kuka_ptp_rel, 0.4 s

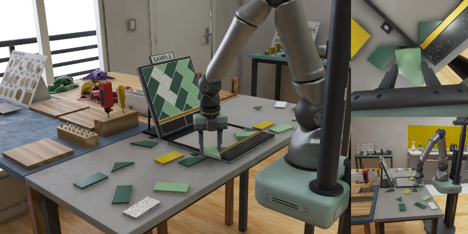R joints -46 14 -26 138 12 31 54, 346 125 60, 0 0 -100, -69 -73 0, 50. Torso joints 522. Base. Camera -408 1122 581, 64 -70 -31, -74 -67 -3

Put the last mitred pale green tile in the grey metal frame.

PTP_REL {A1 13.29, A2 -0.66, A3 5.19, A4 0.09, A5 -2.51, A6 -0.10, A7 -37.72}
GRIP(40.0)
